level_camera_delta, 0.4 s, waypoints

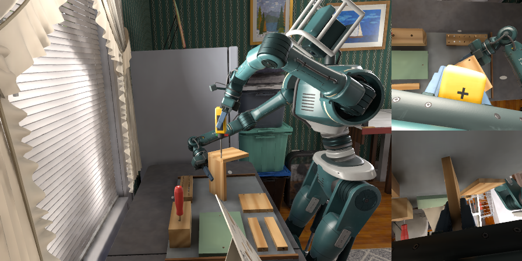R 60 516 1216, 41 59 -70, 86 0 51, 15. L 91 254 1160, -38 92 9, 24 0 97, 42. Base. Camera 1351, -1 23 97, 100 4 0

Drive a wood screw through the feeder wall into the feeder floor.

R499501500500499499485 L499519499500502498490 B500500500
